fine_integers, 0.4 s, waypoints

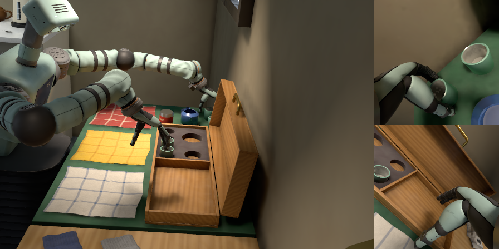R 529 -221 934, 0 0 -100, 100 0 0, 81, tips 13 -10 103, 18 89 104, 3 90 105. L 752 367 823, 0 0 -100, -99 -11 0, 64, tips 12 -1 105, 18 -78 105, 3 -77 106. Base. Camera 590 -1326 1483, 4 92 -40, 100 -1 8
52892,-22122,93414,-22195,-22192,30,8060,1259,-1033,10330,1784,8897,10428,338,8962,10529,75209,36738,82326,23400,-20932,44,6389,1217,-81,10472,1765,-7757,10535,333,-7704,10564,0,0,0

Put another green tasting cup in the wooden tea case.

52895,-22123,93415,-22190,-22187,27,8060,1258,-1031,10331,1785,8895,10429,337,8960,10529,75177,36713,82349,23398,-20933,43,6126,1317,-281,10472,1765,-7457,10535,333,-7404,10565,12,9,0
